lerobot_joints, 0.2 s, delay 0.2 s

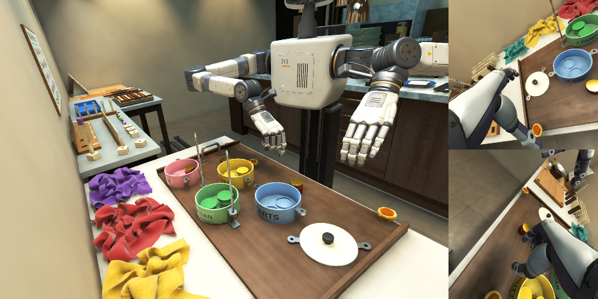R joints 87 19 -93 108 80 -51 10, 421 104 112, 0 -1 -100, 14 99 -1, 31, tips 15 15 124, 15 79 126, 6 43 74, -10 40 66, -22 39 60. L joints 92 91 -82 128 72 -69 41, 452 381 206, 0 0 -100, -100 -4 0, 96, tips 15 29 113, 21 -123 113, 4 -123 114, -12 -124 110, -29 -118 91. Torso joints 649. Base. Camera 1019 556 488, -58 -69 -43, -73 68 -10
{"right_j1.pos": 86.5, "right_j2.pos": 19.3, "right_j3.pos": -93.4, "right_j4.pos": 108.2, "right_j5.pos": 79.8, "right_j6.pos": -50.6, "right_j7.pos": 9.7, "right_grip.pos": 33, "right_thumb_x.pos": 15.0, "right_thumb_y.pos": 14.7, "right_thumb_z.pos": 124.2, "right_index_x.pos": 14.9, "right_index_y.pos": 78.8, "right_index_z.pos": 125.7, "right_middle_x.pos": 6.1, "right_middle_y.pos": 43.5, "right_middle_z.pos": 74.3, "right_ring_x.pos": -10.0, "right_ring_y.pos": 40.0, "right_ring_z.pos": 66.3, "right_little_x.pos": -21.7, "right_little_y.pos": 39.0, "right_little_z.pos": 59.6, "left_j1.pos": 92.4, "left_j2.pos": 91.5, "left_j3.pos": -82.2, "left_j4.pos": 127.8, "left_j5.pos": 72.3, "left_j6.pos": -69.3, "left_j7.pos": 41.5, "left_grip.pos": 100, "left_thumb_x.pos": 15.2, "left_thumb_y.pos": 29.4, "left_thumb_z.pos": 112.9, "left_index_x.pos": 21.2, "left_index_y.pos": -123.2, "left_index_z.pos": 112.6, "left_middle_x.pos": 3.8, "left_middle_y.pos": -123.4, "left_middle_z.pos": 113.9, "left_ring_x.pos": -12.3, "left_ring_y.pos": -123.6, "left_ring_z.pos": 110.3, "left_little_x.pos": -28.8, "left_little_y.pos": -118.0, "left_little_z.pos": 91.5, "t1.pos": 649.4, "forward.pos": 0.0, "left.pos": 0.0, "turn_left.pos": 0.0}

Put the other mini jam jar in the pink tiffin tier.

{"right_j1.pos": 84.5, "right_j2.pos": 3.5, "right_j3.pos": -94.1, "right_j4.pos": 89.8, "right_j5.pos": 79.3, "right_j6.pos": -49.0, "right_j7.pos": 8.5, "right_grip.pos": 33, "right_thumb_x.pos": 15.2, "right_thumb_y.pos": 14.6, "right_thumb_z.pos": 124.2, "right_index_x.pos": 14.9, "right_index_y.pos": 78.9, "right_index_z.pos": 125.7, "right_middle_x.pos": 6.1, "right_middle_y.pos": 43.5, "right_middle_z.pos": 74.7, "right_ring_x.pos": -10.0, "right_ring_y.pos": 40.0, "right_ring_z.pos": 66.5, "right_little_x.pos": -21.2, "right_little_y.pos": 39.7, "right_little_z.pos": 59.6, "left_j1.pos": 92.5, "left_j2.pos": 91.5, "left_j3.pos": -82.1, "left_j4.pos": 127.8, "left_j5.pos": 72.4, "left_j6.pos": -69.3, "left_j7.pos": 41.4, "left_grip.pos": 100, "left_thumb_x.pos": 15.1, "left_thumb_y.pos": 30.2, "left_thumb_z.pos": 112.0, "left_index_x.pos": 20.7, "left_index_y.pos": -123.4, "left_index_z.pos": 112.8, "left_middle_x.pos": 3.8, "left_middle_y.pos": -124.0, "left_middle_z.pos": 113.9, "left_ring_x.pos": -12.4, "left_ring_y.pos": -123.2, "left_ring_z.pos": 110.3, "left_little_x.pos": -29.1, "left_little_y.pos": -119.1, "left_little_z.pos": 90.1, "t1.pos": 648.8, "forward.pos": 0.0, "left.pos": 0.0, "turn_left.pos": 0.0}
